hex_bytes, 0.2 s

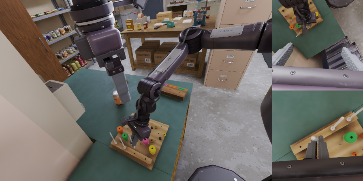R -108 557 281, -40 87 -28, -58 0 82, 4. L -74 164 233, 0 100 0, 39 0 -92, 110. Base. Camera 677, -11 64 76, 99 17 0

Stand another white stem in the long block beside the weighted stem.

6E28F4675800800800FFF7FC807800800800800000800800800
